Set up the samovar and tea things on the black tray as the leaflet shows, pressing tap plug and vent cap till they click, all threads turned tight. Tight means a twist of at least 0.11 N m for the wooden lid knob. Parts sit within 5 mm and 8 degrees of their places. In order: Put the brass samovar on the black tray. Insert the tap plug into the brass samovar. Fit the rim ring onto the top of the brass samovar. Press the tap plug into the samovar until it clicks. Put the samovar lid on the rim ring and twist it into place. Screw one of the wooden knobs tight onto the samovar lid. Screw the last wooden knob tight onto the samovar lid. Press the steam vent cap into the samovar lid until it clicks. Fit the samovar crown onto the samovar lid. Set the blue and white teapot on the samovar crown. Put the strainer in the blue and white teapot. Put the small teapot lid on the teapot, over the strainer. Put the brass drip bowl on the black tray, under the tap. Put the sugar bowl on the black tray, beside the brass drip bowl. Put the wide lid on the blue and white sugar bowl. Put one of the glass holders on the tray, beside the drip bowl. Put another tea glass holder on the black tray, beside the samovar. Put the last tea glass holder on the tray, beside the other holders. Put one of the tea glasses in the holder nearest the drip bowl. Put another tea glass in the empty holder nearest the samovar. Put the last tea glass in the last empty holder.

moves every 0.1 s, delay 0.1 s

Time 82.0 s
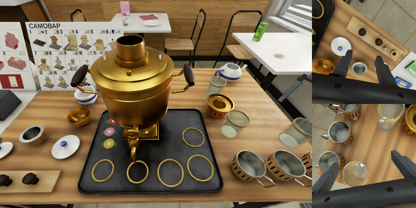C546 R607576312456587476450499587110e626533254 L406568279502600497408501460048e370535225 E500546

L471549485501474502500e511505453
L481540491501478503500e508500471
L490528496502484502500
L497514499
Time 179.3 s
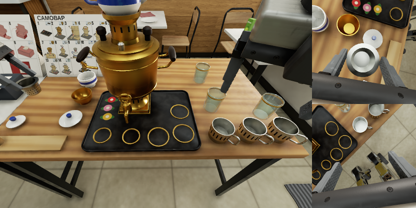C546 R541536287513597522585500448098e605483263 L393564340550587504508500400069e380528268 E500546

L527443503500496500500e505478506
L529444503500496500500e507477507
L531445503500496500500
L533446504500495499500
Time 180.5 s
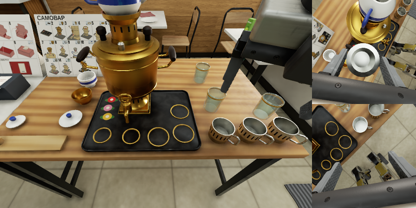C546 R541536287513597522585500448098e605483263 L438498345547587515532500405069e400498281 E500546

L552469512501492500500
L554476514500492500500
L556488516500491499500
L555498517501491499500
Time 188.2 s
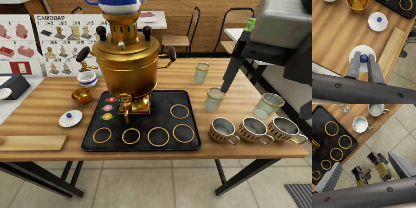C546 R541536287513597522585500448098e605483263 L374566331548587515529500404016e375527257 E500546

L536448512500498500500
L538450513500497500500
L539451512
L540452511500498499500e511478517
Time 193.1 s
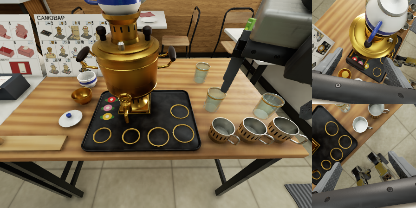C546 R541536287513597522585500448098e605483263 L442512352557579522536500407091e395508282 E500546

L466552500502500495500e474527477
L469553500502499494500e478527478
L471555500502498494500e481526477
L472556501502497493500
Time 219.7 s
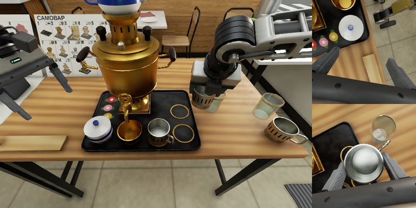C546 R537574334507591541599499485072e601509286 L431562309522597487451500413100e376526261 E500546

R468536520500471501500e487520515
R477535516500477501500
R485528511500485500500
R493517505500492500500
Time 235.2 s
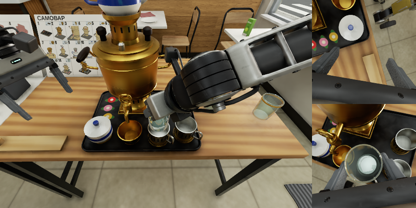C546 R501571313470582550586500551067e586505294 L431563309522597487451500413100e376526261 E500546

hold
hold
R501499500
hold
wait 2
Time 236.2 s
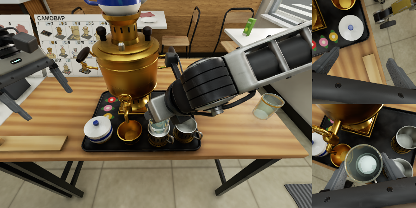C546 R501575313470582549586500551067e586507295 L431563309522597487451500413100e376526261 E500546

R500518500
R500517499
R501515499
R500511500
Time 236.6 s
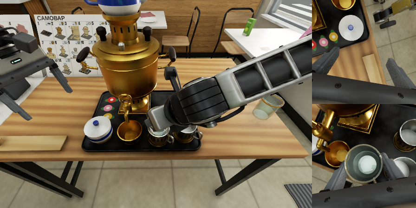C546 R501582313470582549586500551067e585513297 L431563309522597487451500413100e376526261 E500546

R500508500e498502501
R500506500
hold
R500501500499500500521
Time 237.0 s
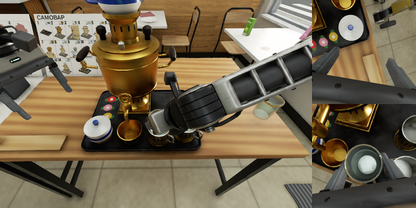C546 R502585313470582549586500551067e584514298 L431562309522597487451500413100e376526261 E500546

hold
hold
hold
R501498499
R502489497500499500500
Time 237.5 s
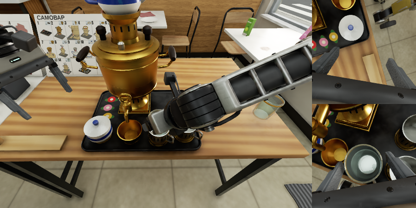C546 R502585313470582548586501551088e584514298 L431562309522597487451500413100e376526261 E500546

R505480494501498500500
R508473493500497499500
R513471496499497499510e518478484
R520474504498500499500
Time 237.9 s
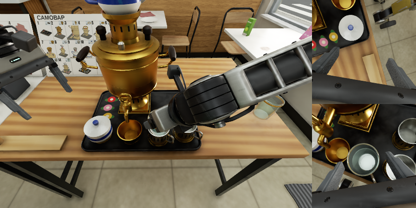C546 R504578311470582548585500553088e588510295 L431562309522597487451500413100e376526261 E500546

R530480514497503499500
R540490524497508498500
R548497531497512498500e529504476
R551503534497515498500e526506478
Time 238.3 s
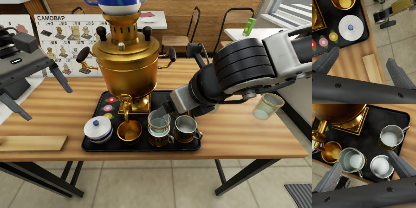C546 R516570316473584546587500550098e600506285 L431563309522597487451500413100e376526261 E500546

R552505535497517498500e522507481
R552506534497518498500e517508485
R551506534497518498500e514508488
R550508533496517499500e509507492
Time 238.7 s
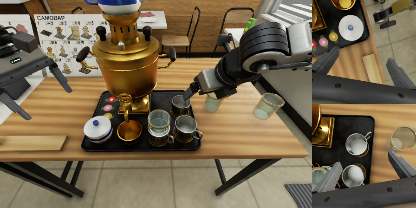C546 R538571331486587547596500528098e610509277 L431562309522597487451500413100e376526261 E500546

R546511532495516499500
R534513524496513499500
R520513516497508499500
R509508508499504499500
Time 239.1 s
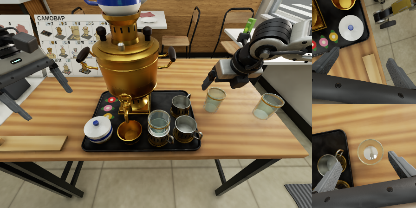C546 R556576344498590543600500505098e612512275 L431563309522597487451500413100e376526261 E500546

hold
hold
R499500499500500500500
hold
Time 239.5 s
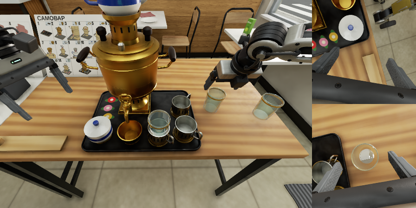C546 R559578346500591542600499502098e612513276 L431563309522597487451500413100e376526261 E500546

R500500500
R500506501
R501517503500500501500
R501525504
R500525506
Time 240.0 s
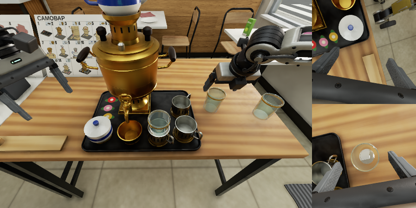C546 R559581346499591542600500502098e612514277 L431563309522597487451500413100e376526261 E500546

R499520505
R499515504
R500509503500500500460
hold
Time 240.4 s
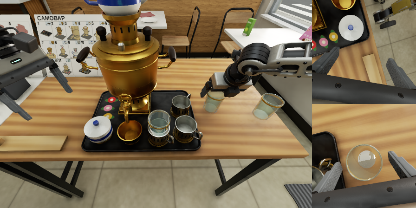C546 R559590348499591542600500502098e610518279 L431563309522597487451500413100e376526261 E500546

R500501500
hold
R500493499e500493498
R499481499500499500500
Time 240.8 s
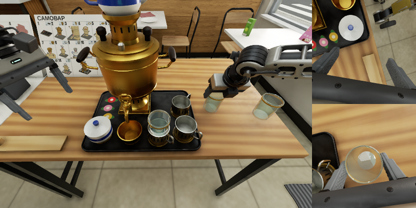C546 R559591349499591542600500502068e610518280 L431563309522597487451500413100e376526261 E500546

R491465498501497500500
R480453495500495500500
R469452492500493500500
R458461490500491500500
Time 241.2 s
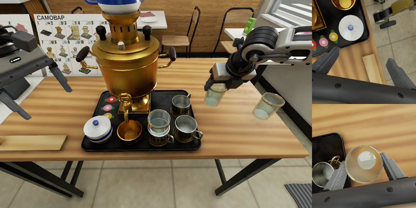C546 R555578347497591542600500506068e610512279 L431562309522597487451500413100e376526261 E500546

R451475491500490500500e477482516
R446489493500489500500e471486521
R450501495500490500500e472493521
R463512497500493500500e478501517
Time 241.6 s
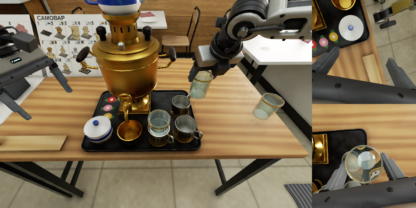C546 R535566344492591541598500520068e601505285 L431562309522597487451500413100e376526261 E500546

R479512499500495501500
R492507499
hold
hold
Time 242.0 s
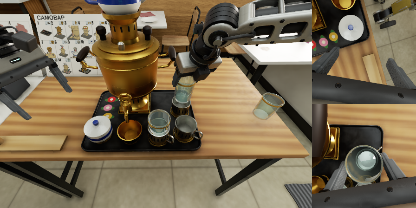C546 R524570343488591540596500528068e594506290 L431562309522597487451500413100e376526261 E500546

hold
R500507500
R500514500
R500519500
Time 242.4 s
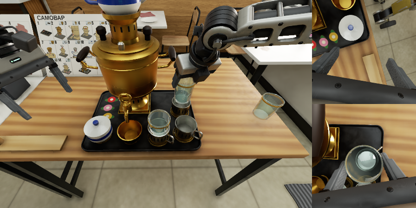C546 R524572343488591540596501528068e594506290 L431562309522597487451500413100e376526261 E500546

R500518500
R500518500
R500518500
R500515500
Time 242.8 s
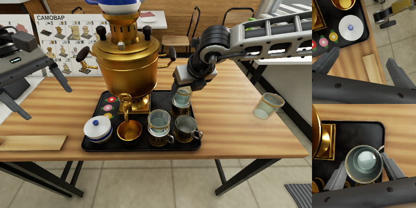C546 R524580343488591540596500528068e594510291 L431562309522597487451500413100e376526261 E500546

R500511500
R500508500
R500506500
R500503500
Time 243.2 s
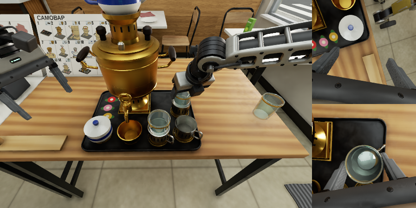C546 R524585343488591540596500528068e593513292 L431562309522597487451500413100e376526261 E500546

R500501500500500500520
hold
hold
hold
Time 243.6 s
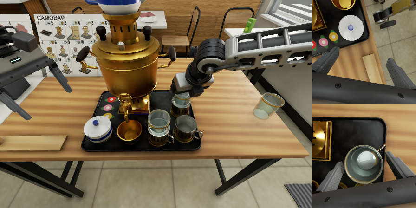C546 R524585343488591540596500528088e593513293 L431562309522597487451500413100e376526261 E500546

R500498499
R501490497500499500500e504492496
R504480495e506487493
R508473493
R514470492499502500500
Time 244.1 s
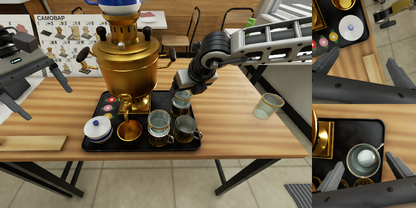C546 R525580341488591540596500529088e595511291 L431563309522597487451500413100e376526261 E500546

R527470491497507499500
R540472492496513499510
R552481494496518499500
R560491495495521499500e527500472
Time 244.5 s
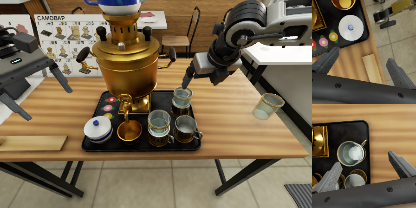C546 R539568338493592538599501516098e603506283 L431563309522597487451500413100e376526261 E500546

R564499497495521500500e526504471
R563502499495520500500
R563506499496519500500
R562508500497517500500
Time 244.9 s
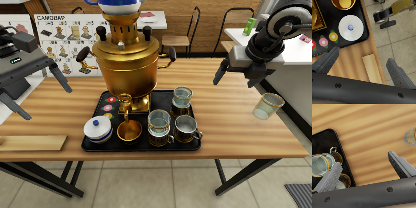C546 R565567337504595532599501486098e614508271 L431562309522597487451500413100e376526261 E500546

R562510500498515500500
R562511501498514499500e514512478
R560514501499513499500e511511481
R555515501499512500500e508509485
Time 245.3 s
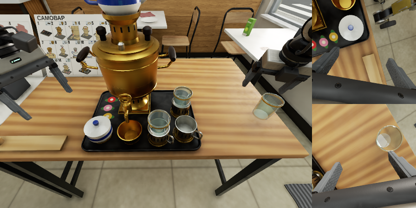C546 R592572337510596527593500464098e622514261 L431562309522597487451500413100e376526261 E500546

R541516501498510501500e505508491
R526514502498508501500
R511509501499505500500
R503503500
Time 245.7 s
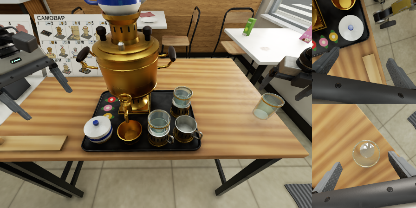C546 R607578337512597523588501452098e624518257 L431562309522597487451500413100e376526261 E500546

hold
hold
R502511502499500500500
R504522503
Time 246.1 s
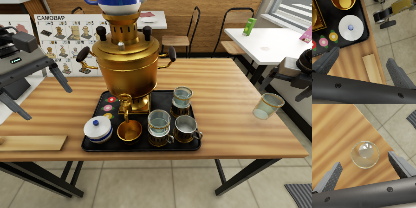C546 R607578337513596523587500451098e624518257 L431562309522597487451500413100e376526261 E500546

R504526504
R502522503
R501517502
R501512502500500500460
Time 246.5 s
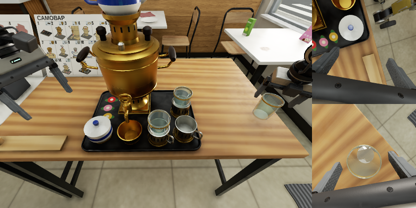C546 R609589339513597522587500451098e624520259 L431562309522597487451500413100e376526261 E500546

R500506501
R500502500
hold
R500498500
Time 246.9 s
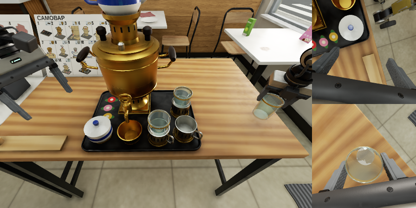C546 R609591339513597522587500451068e623521260 L431562309522597487451500413100e376526261 E500546

R497488499
R490476498
R473469494500499500500e498489501
R456469491e496485504
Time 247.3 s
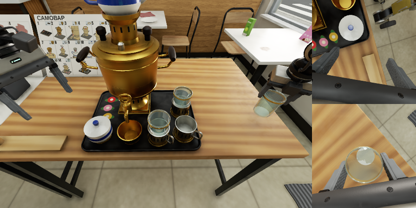C546 R606584338513597522587500451068e623520259 L431562309522597487451500413100e376526261 E500546

R444473489500499500500e492484511
R439477488500499500500e488483517
R438480488
R437482488500499500500
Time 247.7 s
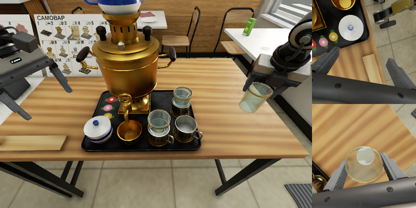C546 R582573334513597523588500453068e620513263 L431562309522597487451500413100e376526261 E500546

R436484487
R436486485e470479529
R437491483e466479529
R438495480e463482529
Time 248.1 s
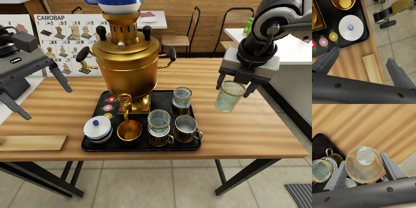C546 R555567328513596523588500453068e610505275 L431562309522597487451500413100e376526261 E500546

R441502478499501501500e461486528
R447507478
R458509483500501500500
R470509488500501500500
